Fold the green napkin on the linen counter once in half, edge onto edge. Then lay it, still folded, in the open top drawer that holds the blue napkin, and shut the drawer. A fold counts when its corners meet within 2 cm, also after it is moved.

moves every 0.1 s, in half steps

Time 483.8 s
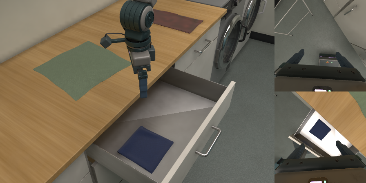C540 R497623407500600500484500599110e535499453 L444660228500600500484500599110e534608242

R504496499 L501498499
R503496500
R496494504500500503500
R484492512503502506500
R471488522503504509500
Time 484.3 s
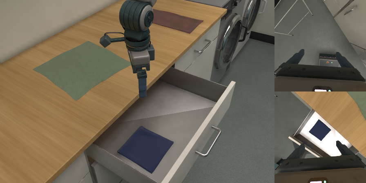C540 R496623408499600500484500599110e535499454 L444660228500600500484500599110e534608242

R456482535502506514500 L504496499
R445476546504508519500
R436470560505512523500
R427464574506514524500
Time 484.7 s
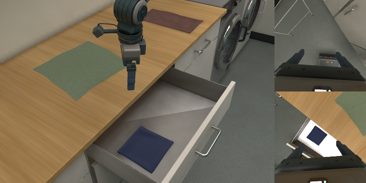C540 R487620415490599502488497599110e542503459 L444660228500600500484500599110e534608242

R421460585506518527500
R418458596508520529500
R419458609508524529500
R423458619508528529500 L501498499
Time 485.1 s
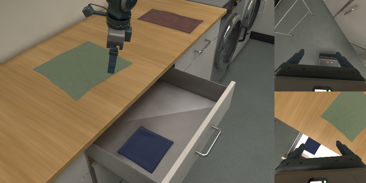C540 R473614431475596508501492600110e553513467 L445660228500600500484500599110e534608242

R431460628508530529500
R439466631508534526500
R450476634505536523500e543616520
R459486632505540520500e539626510
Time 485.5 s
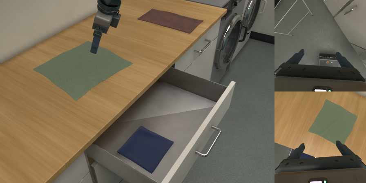C540 R461608453463592517520490597110e563530472 L445660228500600500484500599110e534608242

R468502623501540516500
R477516612500542511500
R483532596496542507500
R485548575493540501500
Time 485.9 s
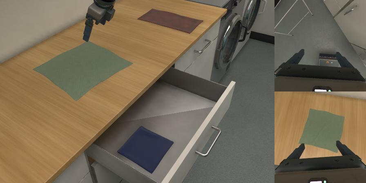C540 R456610471461589524541493591110e567554472 L445660228500600500484500599110e534608242

R483560549489536497500
R479570522486534491500
R473576495483530488500
R470576468481526485500
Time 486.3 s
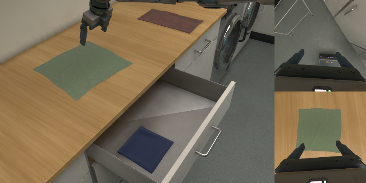C540 R452622479471592524561498580110e559578462 L445660228500600500484500599110e534608242

R465574445481520482500
R460566425481514482500
R459556410479510481500
R458546400482506481500
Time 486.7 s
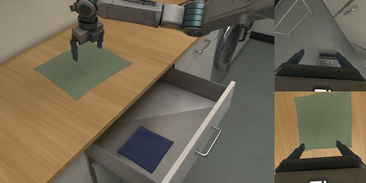C540 R446633470481597517568501574110e544592447 L444660228500600500484500599110e534608242

R457534395482502481500
R460524395484500482500
R465514401485498484500
R470508410488498487500
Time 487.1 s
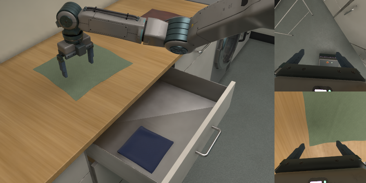C540 R439639453492599506569501573110e531597432 L444660228500600500484500599110e534608242

R474502423490498490500
R481498439493498490500
R487496454
R494496470496498496500
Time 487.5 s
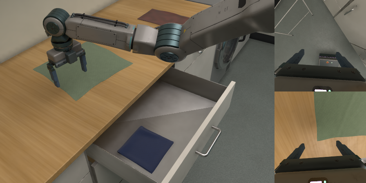C540 R434641440500600501568500573110e523598424 L444660228500600500484500599110e534608242

R499496484499498499500
hold
hold
hold
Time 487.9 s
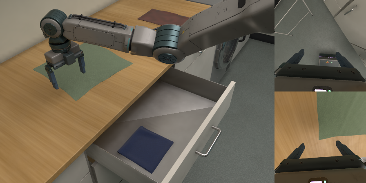C540 R433641438500600500567500574110e522598423 L444660228500600500484500599110e534608242

hold
hold
R504494499
R506492497
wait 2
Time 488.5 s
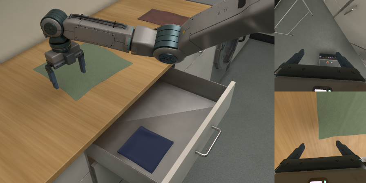C540 R434640438500600500567500574110e523598423 L444660228500600500484500599110e534608242

hold
hold
R503514497500500500460
R503532497500500500460
R504550499500500500460
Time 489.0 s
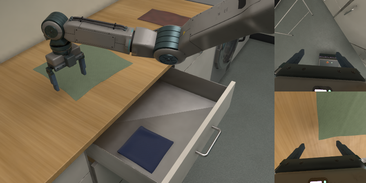C540 R434644438500600500567500574110e523599423 L444660228500600500484500599110e534608242

R504556499
R504558499
R503556497501500501460
R503552497501500501460
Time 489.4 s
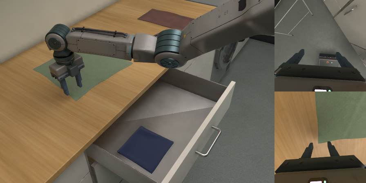C540 R434654438500600500567500574039e523601421 L444660228500600500484500599110e534608242

R503546497
R504536499500500500500
R503526500
R503520500
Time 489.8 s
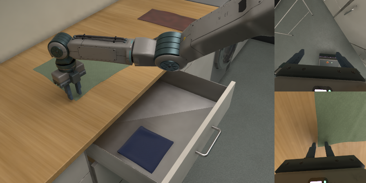C540 R434660438500600500567500574030e523602419 L444660228500600500484500599110e534608242

R501516499
R503516497
R503514497
R503512497
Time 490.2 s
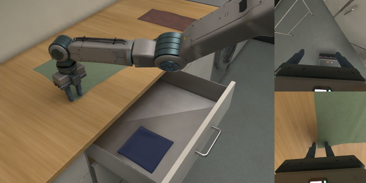C540 R434662438500600501567500574030e523602418 L445660228500600500484500599110e534608242

R503512497
hold
hold
R503508497499500501493
R503504497499500501485
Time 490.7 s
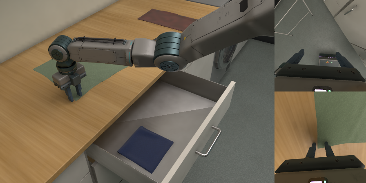C540 R434662438500600501567499574030e522601418 L445660228500600500484500599110e534608242

hold
hold
hold
R503504497497500500492
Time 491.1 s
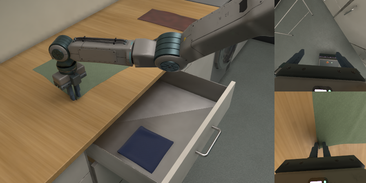C540 R434662438500600501567499574016e523602418 L445660228500600500484500599110e534608243

R503504497497500500492
R503504497500500500503
R503504497500500500500
R503504497500500500495
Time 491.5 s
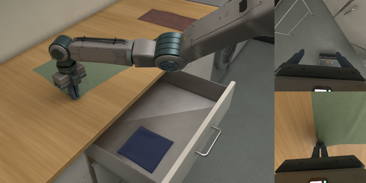C540 R434662438500600500567500574007e523602418 L445660228500600500484500599110e534608242

hold
hold
hold
hold
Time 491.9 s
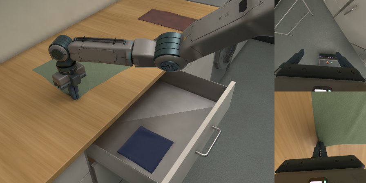C540 R434662438500600500567500574002e522602418 L445660228500600500484500599110e534608243

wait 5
R504502496
R503496483
R502488468
R502486441
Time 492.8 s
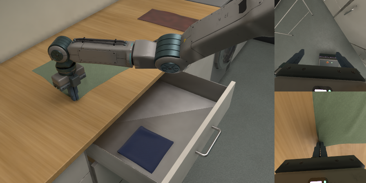C540 R434662435500600500567500574002e523603417 L444660228500600500484500599110e534608243

R501486422500502500500
R502490408
R502492402500504500500
R502494400
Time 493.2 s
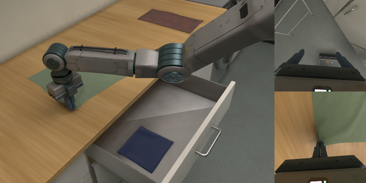C540 R434661422500600500568500573002e524607412 L445660228500600500484500599110e534608242

R500496398
R499496400500502500500
R500494401
R502494408499504501500
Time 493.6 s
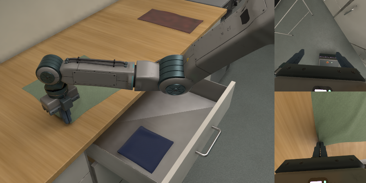C540 R433660404500600500569500572002e524611402 L444660228500600500484500599110e534608243

R503490421
R510476452497502503500
R517458486494502505500
R528442515491500508500
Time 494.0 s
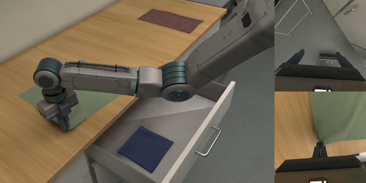C540 R435656396498600498570503571002e526614398 L444661228500600500484500599110e534608243

R538434535487500512500
R549432550482500516500
R562434560478502521500
R571440567475502523500
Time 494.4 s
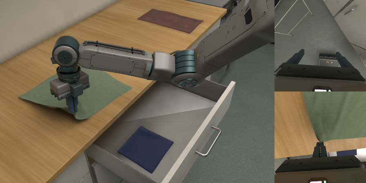C540 R443646405488599489570517570002e535614414 L444660228500600500484500599110e534608243

R576446572472500526500
R580462573471500527500
R580478573469500529500
R577500570471500527500
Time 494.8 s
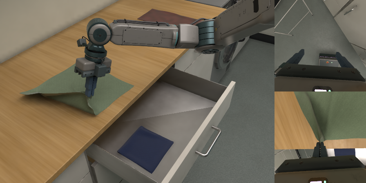C540 R454641416475594475566535566002e557604443 L445660228500600500484500599110e534608242

R573516569471500527500
R567532566472500526500
R564542563474502525500
R562550563475502523500
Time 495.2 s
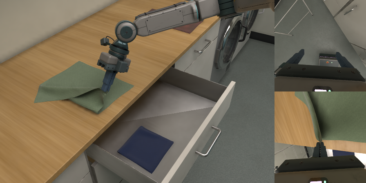C540 R467647429460582459558557558002e575583463 L445660228500600500484500599110e534608242

R559550563478502523500
R549542555481502521500
R541532544485504517500
R525518526491502511500
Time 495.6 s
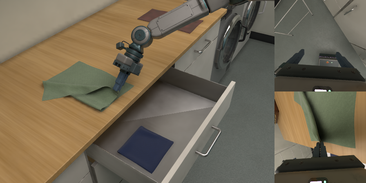C540 R475654438451572451552569550002e582573468 L444660228500600500484500599110e534608242

R514506512
hold
hold
hold
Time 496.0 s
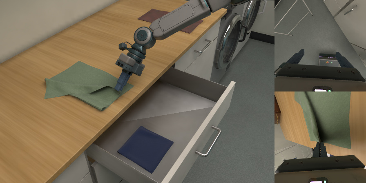C540 R475655439450571451551570550002e583573468 L444660228500600500484500599110e534608242

hold
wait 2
R514492512500496500500
R523488525500492500500
R531490536500488500500
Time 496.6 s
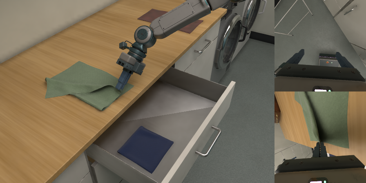C540 R477655440451571450550570551002e583570469 L444660228500600500484500599110e534608242

R534494542499488501500
R533504538499486501500
R529512533499488501500
R523520525500488500500
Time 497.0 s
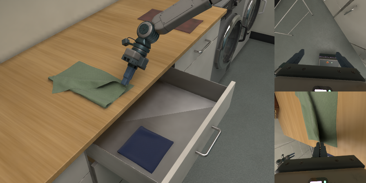C540 R482655447455571446546571554002e583566470 L445660228500600500484500599110e534608242

R521522519500490500500
R514514512501492501500
hold
hold
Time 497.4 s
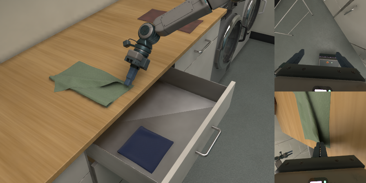C540 R484659450457571444543571556002e584571469 L444660228500600500484500599110e534608242

R504498499
hold
hold
R508494506
R514492512500500500516
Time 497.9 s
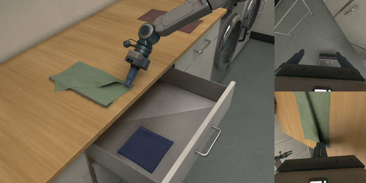C540 R484659450457571444543571556002e584571469 L444660228500600500484500599110e534608242

hold
R508492506
hold
hold
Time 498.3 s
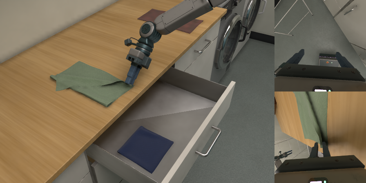C540 R486658452457571444543571556015e584568470 L445660228500600500484500599110e534608242

hold
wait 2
R506494500
R511484509
R518470519500498500500
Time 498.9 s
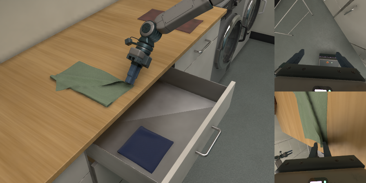C540 R486658452457571444543571556018e583567470 L444660228500600500484500599110e534608242

R513456526502492496500
R502448526503486494500
R482448519507482493500
R463456513513478493503
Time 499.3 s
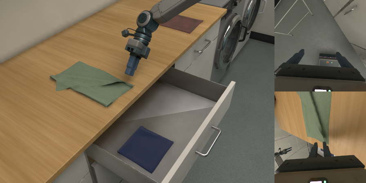C540 R485650457464573442540568561018e579557473 L445660228500600500484500599110e534608242

R442470505521478494500
R426484500527480494500
R412494494531480495504
R401496494534478498500
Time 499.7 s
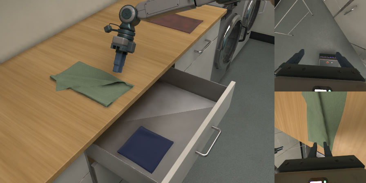C540 R475648457472581448535559573022e574573467 L445660228500600500484500599110e534608242

R393498491537476501500
R389496489538476503500
R390496488538476505503
R391496489537474507500
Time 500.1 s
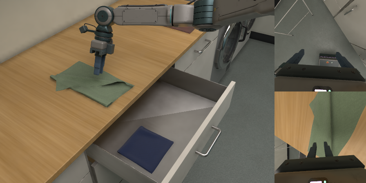C540 R456648456478590462523542588025e556590454 L444660228500600500484500599110e534608242

R396496491536474510500
R396496491536472510500
R397496490536472512503
R397496490535472514500
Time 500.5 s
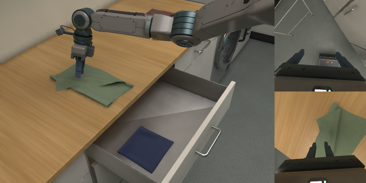C540 R436648454477595479504522597028e537595440 L444660228500600500484500599110e534608242

R401496491533472515500
R405496493531472515500
R420498493526474514500
R438498495521480513500
